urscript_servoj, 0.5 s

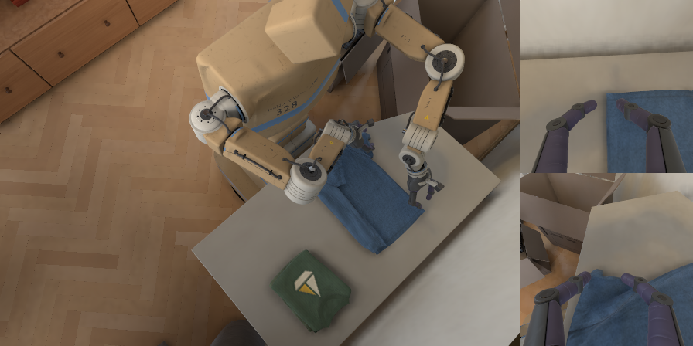R joints 95 -11 -115 103 -30 -33 -147, 308 163 788, 26 64 -72, 93 -36 1, 45, tips 0 -31 146, 0 30 147. L joints 102 7 -126 80 -46 -23 -107, 594 144 781, 63 0 -78, 0 -100 0, 28, tips 0 23 146, 0 -22 147. Torso joints 391. Base. Camera 419 -417 1941, -22 17 -96, 65 76 -2
servoj([1.6651, -0.1944, -2.0025, 1.8060, -0.5185, -0.5685, -2.5698]) # right
rq_move(165) # right
set_thumb([0.000, -0.031, 0.146]) # right
set_index([0.000, 0.030, 0.147]) # right
servoj([1.7821, 0.1300, -2.2018, 1.3905, -0.7965, -0.4037, -1.8721]) # left
rq_move(199) # left
set_thumb([0.000, 0.023, 0.146]) # left
set_index([0.000, -0.022, 0.147]) # left
set_torso([0.391])
set_base([0.000, 0.000, 0.0000])

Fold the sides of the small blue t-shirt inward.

servoj([1.5834, -0.2795, -2.0558, 1.6762, -0.4127, -0.5460, -2.6852]) # right
rq_move(164) # right
servoj([1.6913, 0.1209, -2.1971, 1.2892, -0.7182, -0.4742, -1.9621]) # left
set_torso([0.390])
set_base([0.000, 0.000, -0.0001])
